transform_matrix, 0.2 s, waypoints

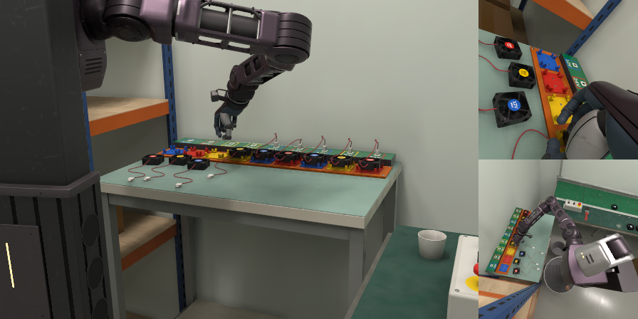R 440 -236 79, -3 8 -100, 81 59 2, 11, tips 14 22 90, 15 54 90, 5 37 61, -8 34 55, -18 33 49. Base. Camera -884 -584 379, 94 22 -25, 22 -98 -3
matrix: -0.592 0.805 -0.033 0.440 0.802 0.593 0.079 -0.236 0.083 0.021 -0.996 0.079; gripper: 0.011; thumb: 0.014 0.022 0.090; index: 0.015 0.054 0.090; middle: 0.005 0.037 0.061; ring: -0.008 0.034 0.055; little: -0.018 0.033 0.049
base: 0.000 0.000 0.000

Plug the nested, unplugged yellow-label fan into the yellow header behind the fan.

matrix: -0.715 0.697 -0.054 0.425 0.692 0.717 0.089 -0.228 0.101 0.026 -0.995 0.077; gripper: 0.007; thumb: 0.014 0.023 0.089; index: 0.015 0.053 0.090; little: -0.018 0.034 0.049
